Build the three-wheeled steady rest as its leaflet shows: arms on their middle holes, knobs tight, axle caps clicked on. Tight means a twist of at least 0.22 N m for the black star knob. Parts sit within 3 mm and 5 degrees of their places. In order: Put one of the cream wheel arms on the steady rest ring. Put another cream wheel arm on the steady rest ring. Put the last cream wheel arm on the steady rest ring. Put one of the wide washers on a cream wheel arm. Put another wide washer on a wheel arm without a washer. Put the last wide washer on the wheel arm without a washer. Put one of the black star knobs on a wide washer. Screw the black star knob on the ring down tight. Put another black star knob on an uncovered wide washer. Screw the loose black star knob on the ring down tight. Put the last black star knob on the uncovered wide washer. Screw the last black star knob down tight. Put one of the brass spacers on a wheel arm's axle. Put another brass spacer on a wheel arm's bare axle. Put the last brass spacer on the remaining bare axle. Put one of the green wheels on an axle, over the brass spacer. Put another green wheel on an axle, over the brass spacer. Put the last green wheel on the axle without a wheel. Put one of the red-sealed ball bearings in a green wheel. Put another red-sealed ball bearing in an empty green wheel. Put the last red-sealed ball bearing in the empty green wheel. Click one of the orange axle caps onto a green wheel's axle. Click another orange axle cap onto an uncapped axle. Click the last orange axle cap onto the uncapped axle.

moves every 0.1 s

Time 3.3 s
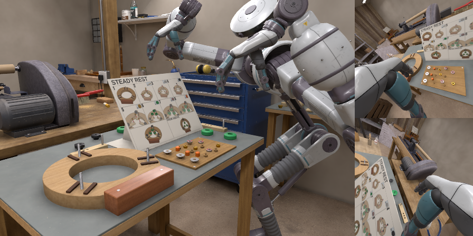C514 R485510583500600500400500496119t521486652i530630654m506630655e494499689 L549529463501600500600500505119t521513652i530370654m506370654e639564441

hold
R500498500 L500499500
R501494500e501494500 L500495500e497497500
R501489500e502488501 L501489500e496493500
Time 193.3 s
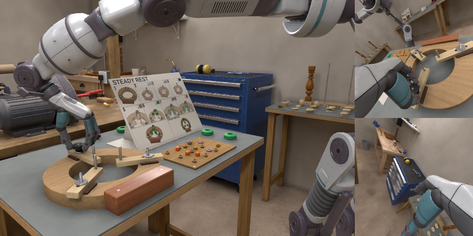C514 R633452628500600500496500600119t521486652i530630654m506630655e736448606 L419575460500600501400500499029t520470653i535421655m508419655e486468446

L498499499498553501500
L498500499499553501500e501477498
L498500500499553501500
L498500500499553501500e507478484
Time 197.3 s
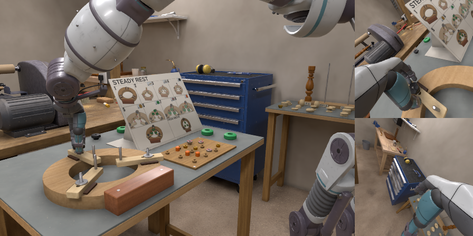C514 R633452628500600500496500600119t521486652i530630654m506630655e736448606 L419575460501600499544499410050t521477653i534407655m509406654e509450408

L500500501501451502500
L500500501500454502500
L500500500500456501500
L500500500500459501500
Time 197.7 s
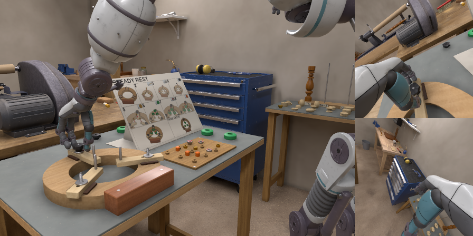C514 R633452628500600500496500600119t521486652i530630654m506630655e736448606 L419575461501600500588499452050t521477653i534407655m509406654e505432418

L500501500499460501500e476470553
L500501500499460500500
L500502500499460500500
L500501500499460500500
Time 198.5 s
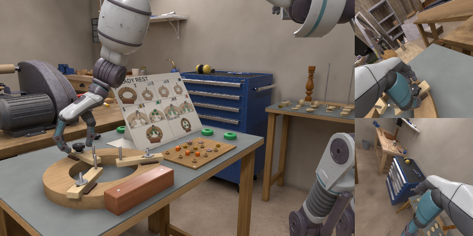C514 R633452628500600500496500600119t521486652i530630654m506630655e736448606 L419575460499600502577499564050t521477653i534407655m509406654e490421456

L502501499499457498500t500497500i500504500m500504500
L502500499499463498500t500495500i500505500m500505500
L501500499499475498500i500505500
L501500501499488499500t500496500i500505500m500505500
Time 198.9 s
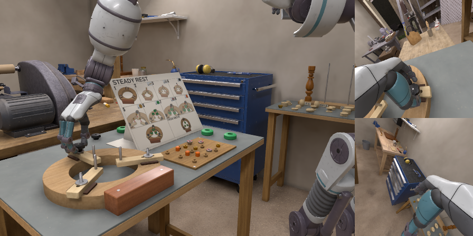C514 R632452628500600500496500600119t521486652i530630654m506630655e736448606 L419575459500600501527499596042t521474653i533411655m509411654e487427459

Lt500496500i500505500m500505500
Lt500496500i500505500m500505500
L500500499t500496500i500505500m500505500
Lt500501500i500505500m500505500
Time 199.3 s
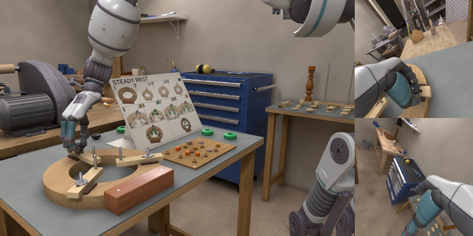C514 R633452628500600500496500600119t521486652i530630654m506630655e736448606 L419575460500600500524500597034t521471653i534417655m509416654e487428459

Lt500499500i500501500m499500500
Lt501489498i499504499m499503499
L500500500500503500500t502479495i499507498m499506497
L500500500500515500500t502475493i499510497m500510496
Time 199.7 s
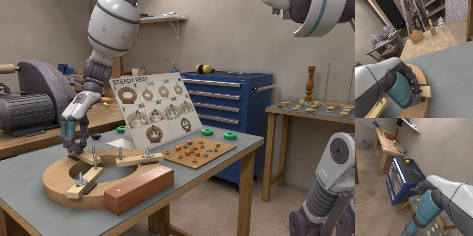C514 R633452628500600500496500600119t521486652i530630654m506630655e736448606 L419575460500600500525500597031t521470653i533418655m508418654e487428459

L499500499499527500500
L499500499499537501500t502476494i499512497m500511497e507484494
L499499499500543501500
L499499500501544501500i498511497
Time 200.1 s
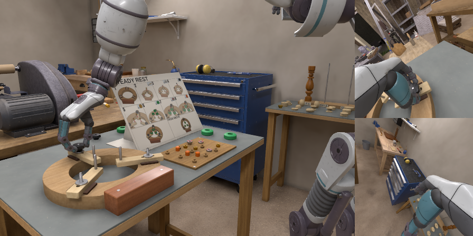C514 R633452628500600500496500600119t521486652i530630654m506630655e736448606 L419575460500600499568500573030t522469653i534419655m509419654e490422457

L499500500501542500500i498510497e510492477
L500500500500541500500
L500500500500540501500
L500500500501538501500
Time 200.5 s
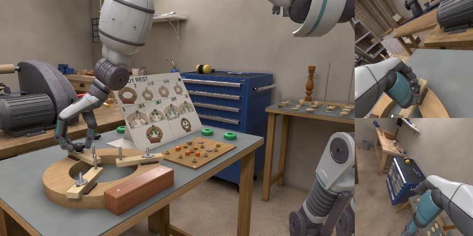C514 R633452628500600500496500600119t521486652i530630654m506630655e736448606 L419575460500600499598500522030t522469653i534419655m509419654e494420445

L500499499501537500500
L500500499501538500500
L500500500501538500500
L501500499501538500500
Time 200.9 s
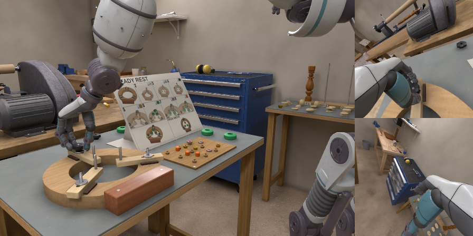C514 R633452628500600500496500600119t521486652i530630654m506630655e736448606 L419575461500600499597500474030t522469653i534419655m509419655e503428423

L501500499501539500500
L501500499501541500500e521545461
L501500499501545500500
L501500499501550500500
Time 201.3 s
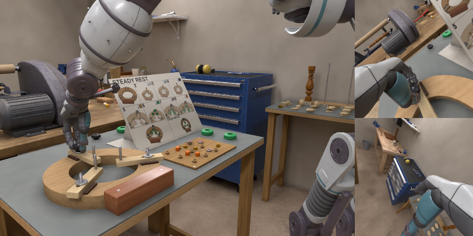C514 R633452628500600500496500600119t521486652i530630654m506630655e736448606 L419575461499600499560500420029t522468653i534418655m509418655e510446407

L500500499501551499500t500477493i498512496m500511495
L500500499500549499500
L500500499500547499500e478535525
L500500499499549499500
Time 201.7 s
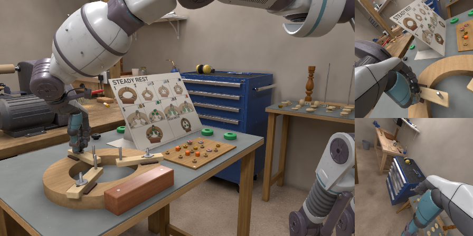C514 R632452628500600500496500600119t521486652i530630654m506630655e736448606 L419576460499600501491500400029t521467653i534418654m509417654e505463412

L500500499499552499500e468525546
L500500499499554499500t502479494
L499500499498552499500t501486497i499508498m500508497
L499499500498544500500t501497500i500502500m500502500
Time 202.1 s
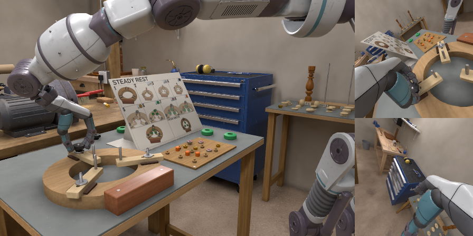C514 R632452628500600500496500600119t521486652i530630654m506630655e736448606 L419575460499600502425501434030t520468653i534418654m509417654e493471431

L500499499498532500500t501500500i500499500m500499500
L500500499498517500500t499500500
Lt500500499i500499500m500499500
Li500499500m500499500
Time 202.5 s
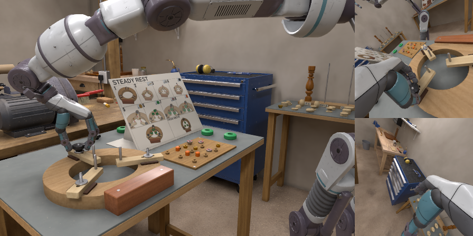C514 R633452628500600500496500600119t521486652i530630654m506630655e736448606 L418575460499600501409500459033t521469653i534416655m509415655e489471439

Lt500503500i500496500m500497500
Lt500508500i500493500m500492499
L500500500500497500500t500509500i500492500m500490499
L500500500500488500500t501506500m500494500
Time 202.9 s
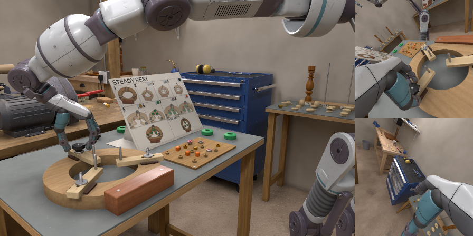C514 R632452628500600500496500600119t521486652i530630654m506630655e736448606 L418575460500600500409500459043t521474653i534411655m509410654e489471439

L501500500500476500500t501502500m500499500e510503478
L501500499500462500500
L501500499501453500500
L501499499501449500500
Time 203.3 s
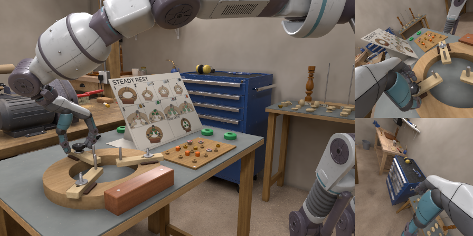C514 R632452628500600500496500600119t521486652i530630654m506630655e736448606 L419576460500600499440499420051t521478653i534407655m509406654e495470427

L501498500501451500500t500497500i500503500m500502500e532485452
L501498500502458501500t500495500i500505500m500504500
L501498501502469501500i500505500m500504500
L500499500502483501500t500496500i500505500m500504500
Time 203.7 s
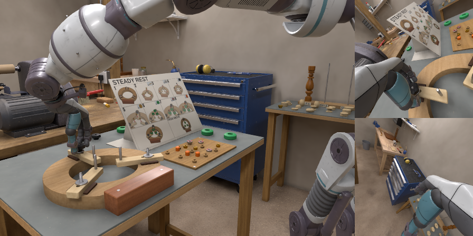C514 R633452628500600500496500600119t521486652i530630654m506630655e736448606 L419575460501600499496499400043t522474653i534411655m509410654e505463411

L500500501t500497500i500505500m500504500
Lt500497500i500505500m500504500
Lt500497500i500505500m500504500
Lt500497500i500501500m500504500
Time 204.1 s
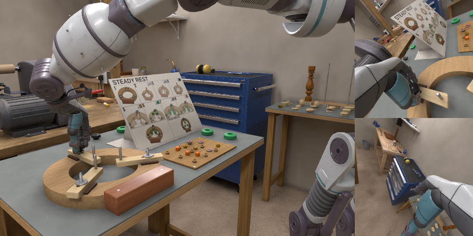C514 R632452628500600500496500600119t521486652i530630654m506630655e736448606 L419575460500600500501500400034t522470653i534416655m509414654e507463409

Lt500497500m500504500
L500500499500504500500t499500500i500502500m501500500
L500501499500515500500t500492498i499507498m500504498
L500501500499528500500t501487497i499510498m500507497
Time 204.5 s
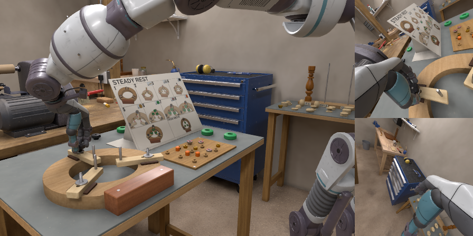C514 R633452628500600500496500600119t521486652i530630654m506630655e736448606 L419575460499600501487501401032t522468653i534417655m509415654e505464411

L499501499499540500500t501491498i499506498m500505498
L499501499499547500500t501490498i499507498m500506498e469519544
L499501500499550500500t501488497i499508498m500507498
L499500500499549500500t500485497i499509498m500508498
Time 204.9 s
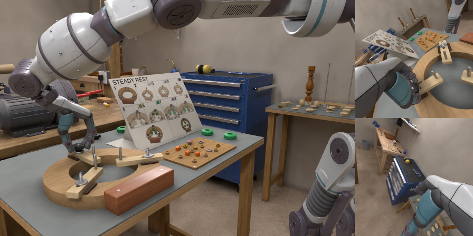C514 R632452628500600500496500600119t521486652i530630654m506630655e736448606 L419575460499600502428500431030t523468652i534418654m509416654e495471427

L500500499498542499500t500483496i499510498
L500500499498531499500t499480495i498512497m500509497
L500500499498516499500
Lt497480495
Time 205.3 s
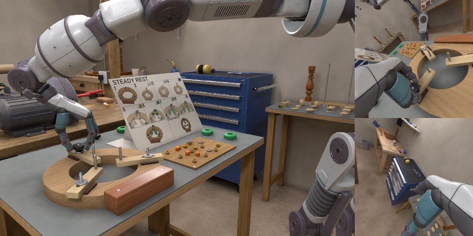C514 R632452628500600500496500600119t521486652i530630654m506630655e736448606 L418575460500600501408500461029t525467653i534418655m508417654e489472440

L501500498499501500500
hold
hold
L500500499500512500500t496479494m500509497
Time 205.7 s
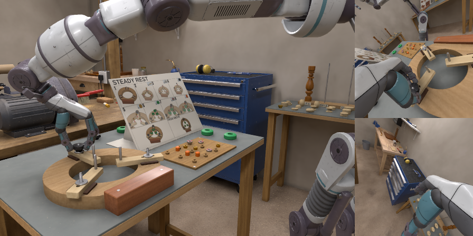C514 R633452628500600500496500600119t521486652i530630654m506630655e736448606 L418575460500600500408500461029t524467653i533418655m508417654e488471440

L500500499500524500500t496477493i499513496e494498514
L500500499499529500500m500510496
L500500499499528500500
L500500499499518500500
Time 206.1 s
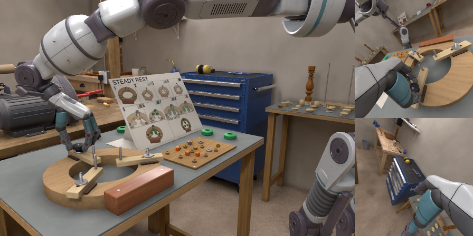C514 R632452628500600500496500600119t521486652i530630654m506630655e736448606 L418575460500600500400500500029t525467653i534418654m507418654e486469445

hold
L500500498500502500500t493477493m501509497
L500500498500502500500
hold
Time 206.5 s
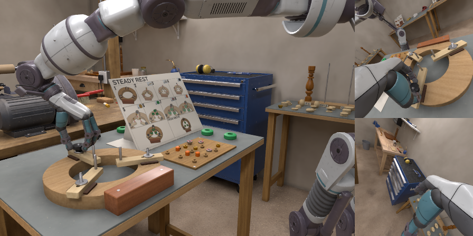C514 R633452628500600500496500600119t521486652i530630654m506630655e736448606 L418575460500600501400500502029t526467653i534418654m507418654e486469446

L500500498499503500500t492477493
L500500499500512500500
L500500499500521500500e499495502
L500500499500517501500t491477493
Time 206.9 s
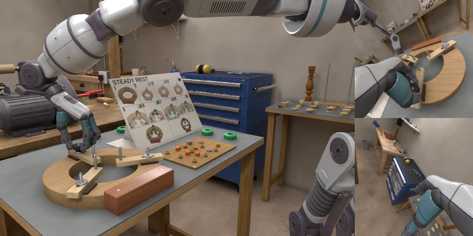C514 R632452628500600500496500600119t521486652i530630654m506630655e736448606 L418575460500600500402500520028t525467653i534420654m508417654e485468447

hold
L500500501500502500500i498509498
L500500502
hold
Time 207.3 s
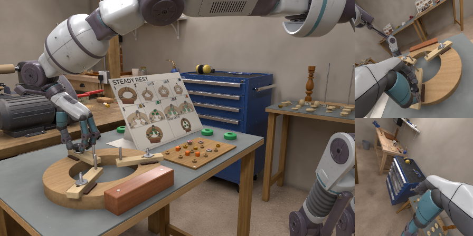C514 R632452628500600500496500600119t521486652i530630654m506630655e736448606 L418575459500600500402500522028t524467653i534421654m508416654e486467447

L500500502500504500500t491477492
L500500502500516500500
L500500501500528501500
L501500502500523501500
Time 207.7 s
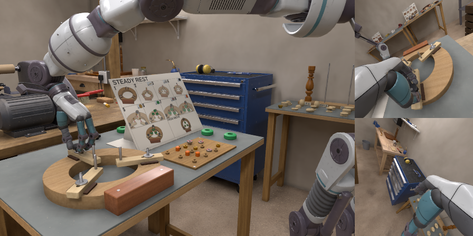C514 R632452628500600500496500600119t521486652i530630654m506630655e736448606 L418575459500600500411500545027t526466652i533421654m508416654e485465447

hold
L501500503500503500500t487478492m501511496
hold
L502500504500503500500
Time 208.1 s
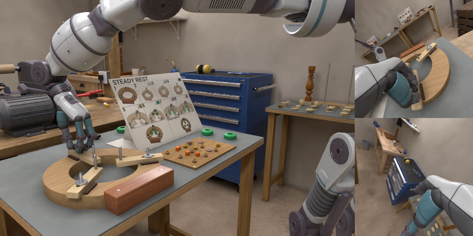C514 R632451628500600500496500600119t521486652i530630654m506630655e736448606 L417575459500600500412500548026t524466652i533424653m509416654e485463447

L502500504500512500500t488478492i500505498e502496496
L502499504500521500500e503493493
L503499504501517500500
Li500501500m500512496
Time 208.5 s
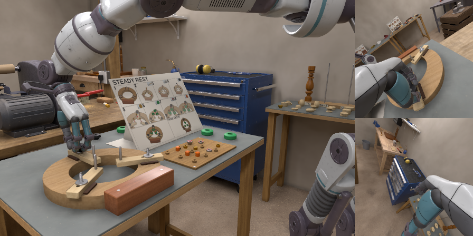C514 R632452628500600500496500600119t521486652i530630654m506630655e736448606 L417575458500600500423500564023t526465652i533426652m509416654e486462445

hold
hold
L504499504500513500500
L504499504500522500500
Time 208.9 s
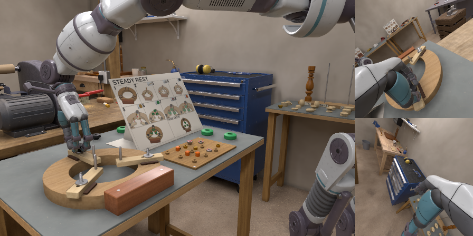C514 R632452628500600500496500600119t521486652i530630654m506630655e736448606 L417575458500600500430500572023t527464652i533426653m508416654e486461445

L504499504500518500500t498480494i499505498m500511496
hold
hold
Lt493482494
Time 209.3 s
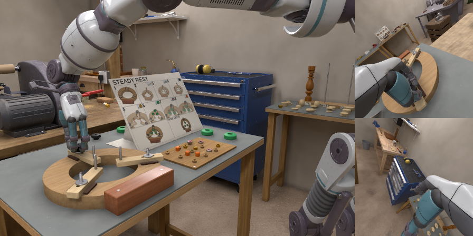C514 R632452628500600500496500600119t521486652i530630654m506630655e736448606 L417576459500600500438500579020t531463652i533428652m509417654e486459444

L504499504501503500500
L504499503500516500500e504494491
L504499503500527500500e506489487
L504499502500522500500t493479494i499506499m500513496
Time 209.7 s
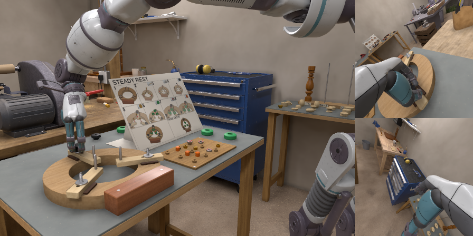C514 R632452628500600500496500600119t521486652i530630654m506630655e736448606 L417576459500600500459500591017t534461651i533428652m509419653e488457442

hold
Lt489481495i499506499
L504499502t490480494i499507498m499513496
L504499502501503500500t490479494i499508498
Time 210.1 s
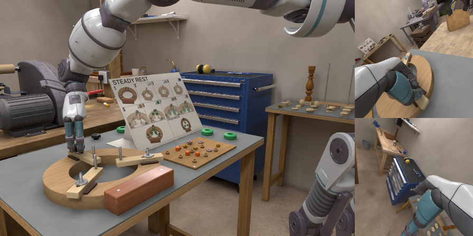C514 R632452628500600500496500600119t521486652i530630654m506630655e736448606 L417575459500600500463500593015t535460652i533429653m508420654e488455441

L504499501501517500500t490479493m500514496
L503500501500532500500e509485484
L503499501500540500500
L504499501500539500500t488479493i499507497m499513495e513481479
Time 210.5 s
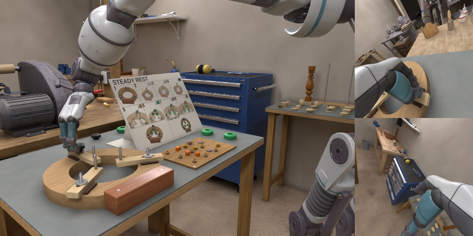C514 R632452628500600500496500600119t521486652i530630654m506630655e736448606 L416576459501600499506500600005t538454650i532433652m509424654e490451436

L506499501500526501500
hold
L506498500501502500500i499507499m500512496
hold
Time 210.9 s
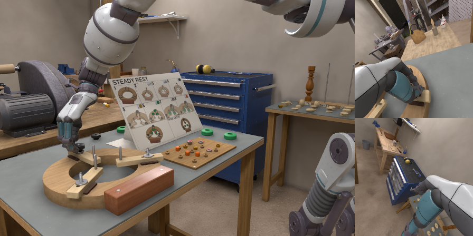C514 R632452628500600500496500600119t521486652i530630654m506630655e736448606 L416576459501600499522501598002t540452650i533433652m508425654e492448433

hold
Lt490485495i499507497m500512495
Lt489494498i500498499m500504497
Lt487513503i502482502m501490500
Lt486526503i502474502m500485500
